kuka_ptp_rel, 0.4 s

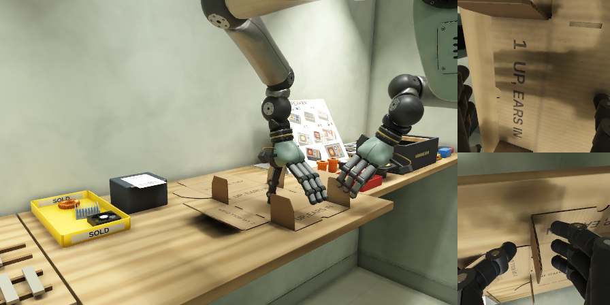R joints 27 53 -57 138 -70 -57 50, 374 -141 58, 42 22 -88, -12 98 18, 39, tips 0 -29 145, 23 28 146, 0 28 146, -23 28 146. L joints 91 7 -119 86 -64 19 -10, 443 17 43, -28 0 -96, 96 2 -28, 126, tips 0 80 143, 23 -78 145, 0 -78 145, -23 -78 145. Torso joints 772. Base. Camera -105 673 321, 76 -62 -19, -63 -78 0

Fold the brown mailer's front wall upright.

R: PTP_REL {A1 -3.17, A2 -0.34, A3 -0.17, A4 -5.22, A5 11.59, A6 0.33, A7 -12.59}
R: GRIP(39.5)
L: PTP_REL {A1 -2.20, A2 -1.24, A3 -1.44, A4 -3.33, A5 1.21, A6 -0.21, A7 -1.63}
SET_torso({t1 -1.3})
SET_base({forward -0.1, left 0.0, turn_left 0.04})
